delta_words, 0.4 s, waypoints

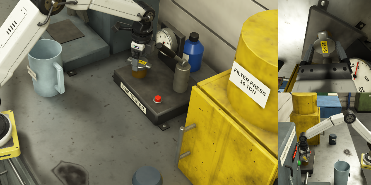R 54 923 1161, 0 100 0, 43 0 90, 59. Camera 1030, 4 67 74, 100 -6 0

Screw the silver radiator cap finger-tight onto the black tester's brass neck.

R down 1 cw 1 open 9
